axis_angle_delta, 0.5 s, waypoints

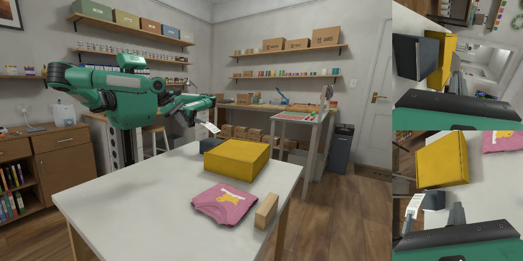R 684 -128 217, 37 39 -84, 18 -92 -35, 0. L 620 107 177, 98 2 -19, 19 0 98, 0. Base. Camera 1264 -746 401, -61 75 -25, 77 63 0

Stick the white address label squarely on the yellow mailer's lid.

right position: 0.0 0.0 0.0; gripper: 0.0
left position: 1.4 -2.3 2.7; rotation: 0.01 0.47 0.88 1.8; gripper: 0.0
base: 0.0 0.0 0.0
